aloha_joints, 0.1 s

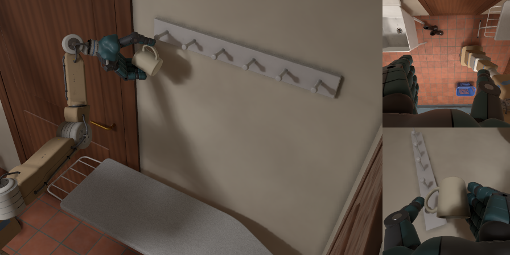R joints 83 9 73 -43 -101 -140, 737 -274 1626, 66 -70 -29, -9 31 -95, 106, tips 0 -69 180, 43 63 184, 14 63 184, -14 63 184, -43 63 184. L joints -17 145 48 -35 108 -119, 377 615 1575, 0 0 -100, 0 -100 0, 156, tips 0 97 180, 43 -93 183, 14 -93 183, -14 -93 183, -43 -93 183. Torso joints 703. Camera -400 -1083 2481, 67 35 -66, 49 -87 5
[-0.305, 2.533, 0.839, -0.603, 1.885, -2.073, 1.00, 0.000, 0.097, 0.180, 0.043, -0.093, 0.183, 0.014, -0.093, 0.183, -0.014, -0.093, 0.183, -0.043, -0.093, 0.183, 1.449, 0.164, 1.278, -0.756, -1.767, -2.451, 0.68, 0.000, -0.069, 0.180, 0.043, 0.063, 0.184, 0.014, 0.063, 0.184, -0.014, 0.063, 0.184, -0.043, 0.063, 0.184, 0.703]

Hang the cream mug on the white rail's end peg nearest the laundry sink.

[-0.306, 2.534, 0.839, -0.602, 1.886, -2.073, 1.00, 0.000, 0.097, 0.180, 0.043, -0.093, 0.183, 0.014, -0.093, 0.183, -0.014, -0.093, 0.183, -0.043, -0.093, 0.183, 1.480, 0.173, 1.261, -0.746, -1.749, -2.497, 0.58, 0.000, -0.045, 0.180, 0.043, 0.052, 0.184, 0.014, 0.052, 0.184, -0.014, 0.052, 0.184, -0.043, 0.052, 0.184, 0.703]
